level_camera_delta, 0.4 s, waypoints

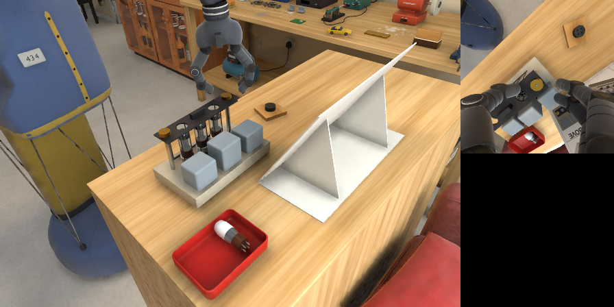R -42 408 777, 3 100 -1, 100 -3 3, 64, tips 0 -43 170, 15 44 173, -15 44 173. Camera 593, -5 63 77, 100 7 0

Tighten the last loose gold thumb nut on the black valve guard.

R478454501490422482575t500461507i500537504m500537505
